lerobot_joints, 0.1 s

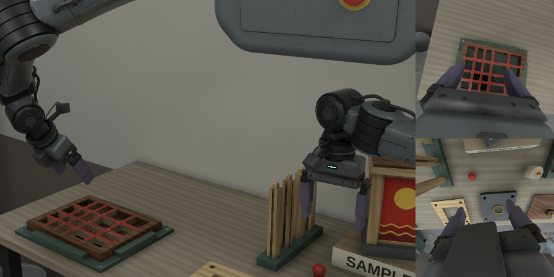R joints -5 19 -73 122 2 -103 72, 121 16 178, 0 0 -100, 0 -100 0, 94. L joints -66 33 48 87 -46 13 -155, 88 640 152, 56 -7 -83, -12 -99 0, 90. Torso joints 624. Base. Camera -860 -285 660, 82 48 -31, 51 -86 0
{"right_j1.pos": -5.3, "right_j2.pos": 18.9, "right_j3.pos": -72.8, "right_j4.pos": 122.4, "right_j5.pos": 2.0, "right_j6.pos": -102.8, "right_j7.pos": 71.9, "right_grip.pos": 100, "left_j1.pos": -66.5, "left_j2.pos": 32.8, "left_j3.pos": 48.1, "left_j4.pos": 86.8, "left_j5.pos": -46.1, "left_j6.pos": 13.2, "left_j7.pos": -155.3, "left_grip.pos": 96, "t1.pos": 624.2, "forward.pos": 0.0, "left.pos": 0.0, "turn_left.pos": 0.0}

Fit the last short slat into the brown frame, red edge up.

{"done": true}
